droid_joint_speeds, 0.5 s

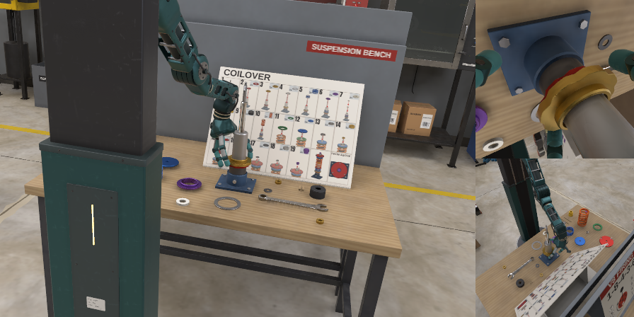R joints 16 36 37 10 -70 104, 499 -175 85, -27 -42 -87, -47 -73 50, 112, tips 0 -64 153, 57 33 153, -55 32 153. Torso joints 773. Base. Camera -966 -430 692, 92 15 -37, 19 -98 9

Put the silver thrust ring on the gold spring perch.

[-0.19, 0.04, 0.06, -0.02, -0.05, 0.17, 0.26, 0.000, 0.005, -0.001, -0.004, -0.001, 0.000, 0.003, -0.002, 0.000, 0.000, 0.000, 0.000, 0.000]
